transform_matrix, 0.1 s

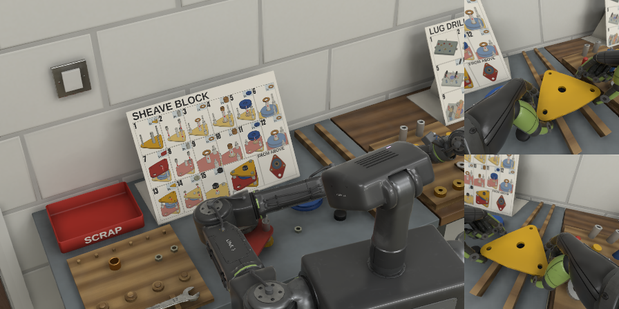R 479 -277 34, -8 51 -86, 99 16 0, 36, tips 14 13 124, 14 83 125, 6 44 69, -10 41 61, -21 40 56. L 460 -153 34, 4 -51 -86, -100 -8 0, 37, tips 14 -11 124, 13 -83 125, 7 -44 70, -10 -41 62, -21 -39 56. Base. Camera -752 471 1178, 78 -19 -60, -28 -96 -5
right matrix: -0.141 0.987 -0.078 0.479 0.848 0.161 0.505 -0.277 0.511 0.004 -0.859 0.034; gripper: 0.036; thumb: 0.014 0.013 0.124; index: 0.014 0.083 0.125; middle: 0.006 0.044 0.069; ring: -0.010 0.041 0.061; little: -0.021 0.040 0.056
left matrix: 0.064 -0.997 0.042 0.460 -0.857 -0.076 -0.510 -0.153 0.512 -0.004 -0.859 0.034; gripper: 0.037; thumb: 0.014 -0.011 0.124; index: 0.013 -0.083 0.125; middle: 0.007 -0.044 0.070; ring: -0.010 -0.041 0.062; little: -0.021 -0.039 0.056
base: 0.000 0.000 0.000

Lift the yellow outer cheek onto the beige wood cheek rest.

right matrix: -0.143 0.987 -0.071 0.478 0.845 0.159 0.510 -0.272 0.515 0.013 -0.857 0.025; gripper: 0.020; thumb: 0.015 0.016 0.124; index: 0.015 0.081 0.125; ring: -0.010 0.041 0.062
left matrix: 0.045 -0.998 0.041 0.460 -0.853 -0.060 -0.519 -0.151 0.520 -0.012 -0.854 0.025; gripper: 0.022; thumb: 0.016 -0.014 0.124; index: 0.015 -0.078 0.125; little: -0.021 -0.039 0.057
